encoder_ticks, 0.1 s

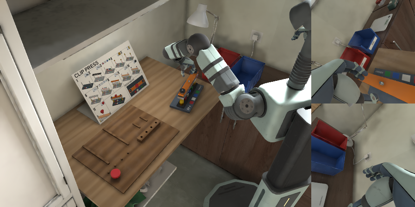R joints 171 67 44 117 79 -12 -45, 427 -349 318, 0 0 -100, 100 0 0, 81, tips 13 -10 103, 18 89 104, 3 90 105, -11 90 102. L joints 134 19 -11 84 -45 -41 -64, 535 235 171, 1 -1 -100, -27 96 -1, 40, tips 13 -13 104, 20 -66 105, 6 -66 106, -9 -34 55. Torso joints 754. Base. Camera -574 757 1091, 70 -21 -69, -30 -96 0
3994,2814,2552,3383,2950,1912,1532,81,13,-10,103,18,89,104,3,90,105,-11,90,102,3571,2266,1927,3006,1538,1582,1323,40,13,-13,104,20,-66,105,6,-66,106,-9,-34,55,754,0,0,2048

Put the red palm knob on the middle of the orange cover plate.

3993,2813,2552,3383,2949,1913,1532,81,13,-10,103,18,89,104,3,90,105,-11,90,102,3662,2285,1818,3158,1569,1677,1304,42,13,-12,104,20,-66,105,6,-68,106,-9,-33,55,754,0,0,2048
